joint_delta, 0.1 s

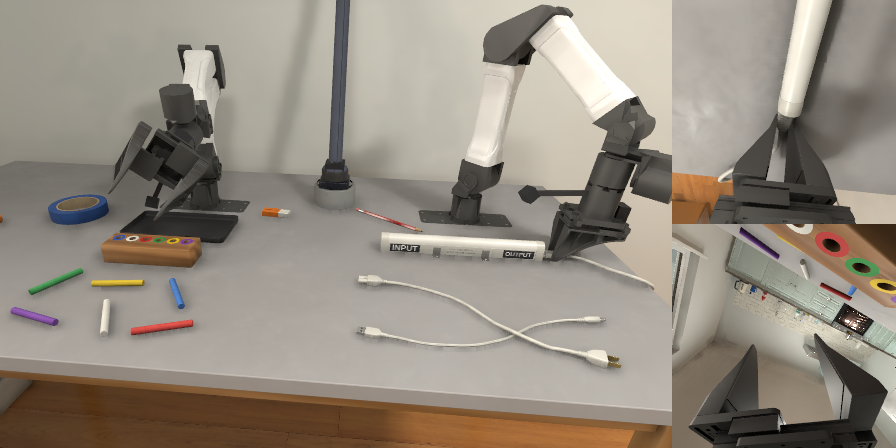R joints 12 -51 170 -18 100 -37, 349 -296 124, 98 3 -19, -14 78 -61, 75. L joints -48 4 128 52 87 41, 231 432 12, 0 -8 -100, -100 1 0, 16. Camera 960 76 388, -90 -7 -42, -8 100 2

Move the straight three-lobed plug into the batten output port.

L506495506502496505490
